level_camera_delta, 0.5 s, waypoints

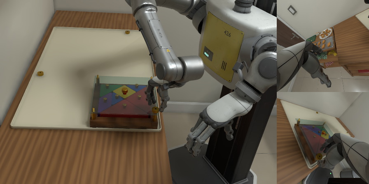R 108 703 939, 0 100 1, -58 0 81, 35, tips 14 25 134, 26 76 135, 7 76 135, -11 43 71. L 221 577 629, 0 100 0, 90 0 43, 104, tips 9 10 133, 25 -112 135, 6 -113 135, -11 -113 131. Base. Camera 810, 3 57 82, 100 -6 0

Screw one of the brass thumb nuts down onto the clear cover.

R500500500500376500499t500500500i500499500m500499500r500500499 L499500500500500500500 B500500500
